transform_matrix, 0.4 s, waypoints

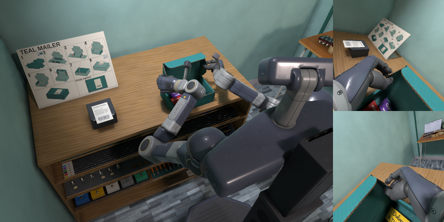R 614 -116 995, 81 31 -50, 36 -93 0, 0, tips 15 39 124, 24 53 125, 2 50 124, -10 43 56, -22 42 51. L 610 112 998, 81 -30 -50, -35 -94 0, 0, tips 15 -38 124, 24 -52 125, 5 -50 125, -10 -43 56, -22 -41 51. Base. Camera -267 511 1839, 60 -28 -75, -41 -91 1
right matrix: 0.463 0.357 0.811 0.614 0.176 -0.934 0.311 -0.116 0.869 -0.001 -0.495 0.995; gripper: 0.000; thumb: 0.015 0.039 0.124; index: 0.024 0.053 0.125; middle: 0.002 0.050 0.124; ring: -0.010 0.043 0.056; little: -0.022 0.042 0.051
left matrix: 0.467 -0.350 0.812 0.610 -0.172 -0.937 -0.304 0.112 0.868 0.002 -0.497 0.998; gripper: 0.000; thumb: 0.015 -0.038 0.124; index: 0.024 -0.052 0.125; middle: 0.005 -0.050 0.125; ring: -0.010 -0.043 0.056; little: -0.022 -0.041 0.051
base: 0.000 0.000 0.000

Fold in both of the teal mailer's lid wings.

right matrix: 0.339 0.339 0.877 0.587 0.177 -0.939 0.295 -0.107 0.924 0.056 -0.378 0.975; thumb: 0.018 0.062 0.113; index: 0.020 0.040 0.119; middle: 0.005 0.040 0.118; ring: -0.011 0.043 0.056
left matrix: 0.340 -0.333 0.880 0.586 -0.169 -0.942 -0.291 0.103 0.925 -0.049 -0.376 0.977; thumb: 0.019 -0.062 0.113; index: 0.020 -0.039 0.119; middle: 0.005 -0.038 0.118; ring: -0.010 -0.044 0.055; little: -0.021 -0.041 0.052
base: 0.000 -0.001 0.000
